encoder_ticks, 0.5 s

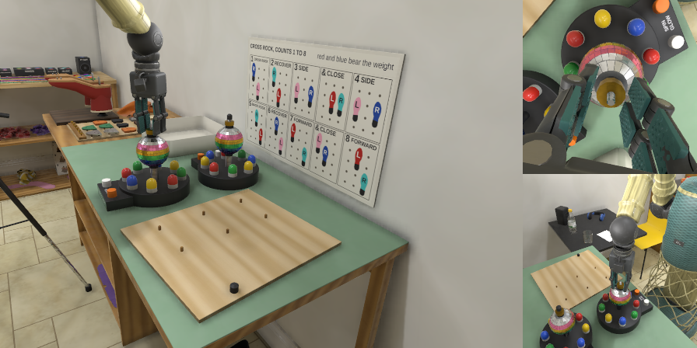R joints 153 -10 20 105 -1 -47 173, 678 20 1024, 0 0 -100, -48 87 0, 36. Torso joints 568. Camera 214 -872 1305, 66 64 -39, 71 -70 5
3793,1939,2272,3242,2040,1518,4020,36,568

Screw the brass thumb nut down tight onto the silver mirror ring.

3777,1980,2305,3244,1967,1516,3865,37,567
